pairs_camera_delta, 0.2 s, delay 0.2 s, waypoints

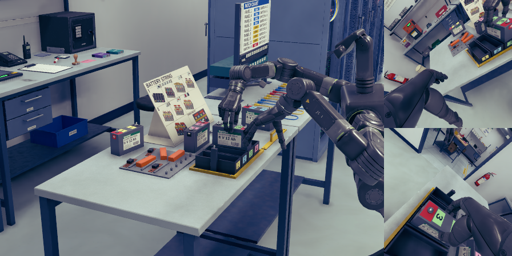R 160 -4 2123, -3 95 32, -44 27 -86, 44, tips 16 16 125, 24 75 126, 6 75 126, -10 42 56, -22 41 51. L 238 51 1727, 0 95 32, 93 11 -34, 96, tips 15 12 123, 21 -106 124, 4 -106 125, -13 -107 122, -28 -104 102. Base. Camera 792, 0 -95 -31

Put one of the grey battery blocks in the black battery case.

R: position x=+0 y=+19 z=+7 rotation rx=+0.1 ry=+0.5 rz=-0.7 grip=-15 thumb thumb_x=+3 thumb_y=+40 thumb_z=-13 index index_x=-2 index_y=-21 index_z=-5 middle middle_x=-1 middle_y=-21 middle_z=-8 ring ring_x=+0 ring_y=+0 ring_z=+0 little little_x=+1 little_y=-1 little_z=+1 | L: position x=+1 y=+0 z=+0 rotation rx=-0.1 ry=-0.3 rz=+0.2 | base forward=+0 left=+0 turn_left=+0.0
